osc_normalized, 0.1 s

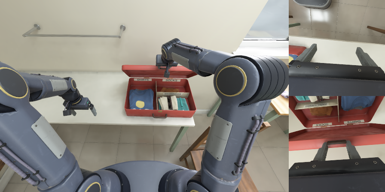R 645 -118 382, 58 -2 -81, 3 100 0, 50. L 412 340 231, 0 0 -100, 1 100 0, 108. Base. Head 0 50. Camera 51 0 821, 64 0 -77, 0 -100 0

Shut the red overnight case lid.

[-0.072, 0.000, -0.066, -0.002, -0.059, 0.000, 0.27, 0.000, 0.000, 0.000, 0.000, 0.000, 0.000, -0.96, 0.000, 0.000, 0.000, 0.000, 0.000]
